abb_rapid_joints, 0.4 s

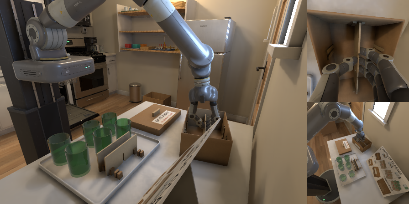R joints 4 57 18 83 -39 39 16, 739 98 79, 19 1 -98, 98 2 19, 0, tips 0 -12 176, 30 9 178, 0 9 178, -30 10 178. Torso joints 863. Base. Camera 729 -565 421, -30 88 -36, 94 33 1
MoveAbsJ [3.5,56.8,18.1,82.8,-38.6,39.1,16.4], vmax, fine, tool0;
g_MoveTo 0.0;
Set_thumb [0.0,-12.5,175.7];
Set_index [30.3,8.7,177.8];
Set_middle [0.0,9.1,177.9];
Set_ring [-30.3,9.6,177.6];
Set_torso [862.5];
Set_base [0.0,0.0,0.0];

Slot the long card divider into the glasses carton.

MoveAbsJ [3.4,57.3,18.0,82.5,-38.6,38.7,16.6], vmax, fine, tool0;
g_MoveTo 0.5;
Set_thumb [0.0,8.5,165.5];
Set_index [30.3,-1.6,173.7];
Set_middle [0.0,-1.8,173.5];
Set_ring [-30.3,-0.3,174.0];
Set_base [0.1,0.0,0.0];
